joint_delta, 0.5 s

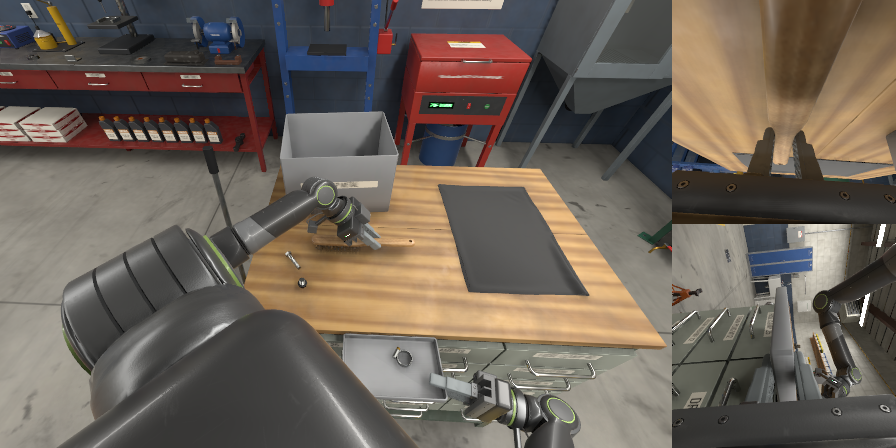R joints 17 -10 58 75 -110 -16, 367 60 984, -50 86 -1, 0 1 100, 20. L joints 5 44 98 72 -68 -43, 514 360 1036, 46 -48 -74, 72 69 0, 19. Torso joints 907. Camera 110 63 1618, 46 51 -73, 74 -67 0

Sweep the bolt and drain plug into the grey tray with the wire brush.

R501501496504500498481 L371661474654670488481
